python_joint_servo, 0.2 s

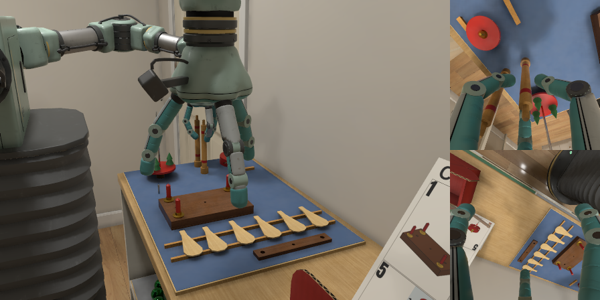R joints -5 124 7 122 -86 87 96, 336 -400 271, 0 0 -100, 0 100 0, 142, tips 0 -82 147, 71 41 147, -71 41 147. L joints 97 35 -102 92 -115 98 -64, 538 190 128, 0 0 -100, 0 -100 0, 32, tips 0 24 147, 21 -12 146, -21 -12 146. Torso joints 367. Base. Camera 179 -814 447, 37 87 -32, 92 -39 0
right.servo_j([-0.086, 2.160, 0.118, 2.137, -1.497, 1.519, 1.678])
right.gripper.move(0.142)
right.move_thumb(0.000, -0.082, 0.147)
right.move_index(0.071, 0.041, 0.147)
right.move_middle(-0.071, 0.041, 0.147)
left.servo_j([1.692, 0.610, -1.783, 1.602, -2.000, 1.712, -1.119])
left.gripper.move(0.032)
left.move_thumb(0.000, 0.024, 0.147)
left.move_index(0.021, -0.012, 0.146)
left.move_middle(-0.021, -0.012, 0.146)
torso.move(0.367)
base.move(0.000, 0.000, 0.000)

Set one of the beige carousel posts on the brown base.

left.servo_j([1.695, 0.611, -1.783, 1.601, -1.999, 1.714, -1.121])
left.move_thumb(0.000, 0.025, 0.147)
left.move_index(0.021, -0.012, 0.147)
left.move_middle(-0.021, -0.012, 0.147)
